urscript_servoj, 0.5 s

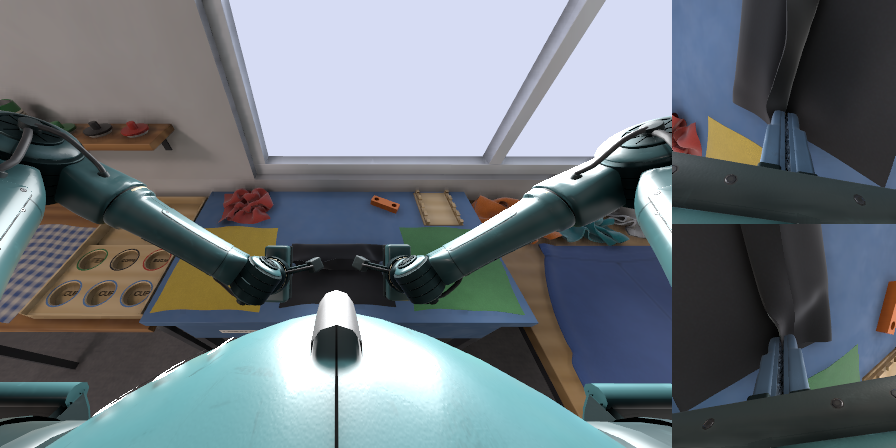R joints 93 29 -135 128 -156 68 34, 399 -122 821, 58 5 -81, 81 0 58, 3. L joints 94 27 -135 128 -155 68 35, 394 115 821, 57 -6 -82, -82 1 -57, 1. Torso joints 393. Base. Head 0 49. Camera 107 0 1319, 66 0 -75, 0 -100 0
servoj([1.6309, 0.5075, -2.3615, 2.2285, -2.7216, 1.1856, 0.5998]) # right
rq_move(249) # right
servoj([1.6360, 0.4793, -2.3620, 2.2309, -2.7025, 1.1871, 0.6130]) # left
rq_move(252) # left
set_torso([0.393])
set_base([0.000, 0.000, 0.0000])
set_head([0.0016, 0.8511])

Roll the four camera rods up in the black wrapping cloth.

servoj([1.6087, 0.5423, -2.3138, 2.2173, -2.7069, 1.1863, 0.5383]) # right
rq_move(205) # right
servoj([1.6125, 0.5116, -2.3180, 2.2201, -2.6912, 1.1905, 0.5564]) # left
rq_move(203) # left
set_torso([0.395])
